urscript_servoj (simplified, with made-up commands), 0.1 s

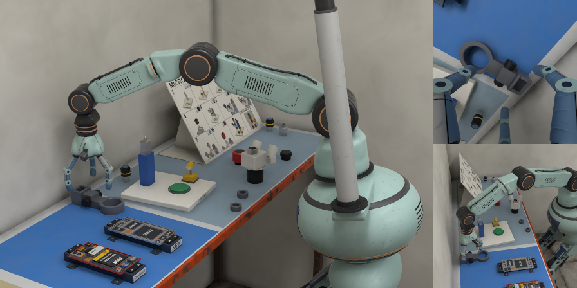R joints -10 57 49 -2 65 19, 647 112 836, 1 0 -100, 99 -15 1, 110, tips 0 -62 146, 55 32 147, -55 31 147. Torso joints 236. Base. Camera -305 1759 1683, 30 -88 -37, -95 -32 -1
servoj([-0.1662, 0.9870, 0.8491, -0.0330, 1.1330, 0.3247])
rq_move(58)
set_thumb([0.000, -0.062, 0.146])
set_index([0.055, 0.032, 0.147])
set_middle([-0.055, 0.031, 0.147])
set_torso([0.236])
set_base([0.000, 0.000, 0.0000])

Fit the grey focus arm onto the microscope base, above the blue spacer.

servoj([-0.1655, 0.9981, 0.8383, -0.0281, 1.1333, 0.3226])
set_thumb([0.000, -0.063, 0.146])
set_index([0.054, 0.032, 0.147])
set_base([0.000, 0.000, 0.0001])
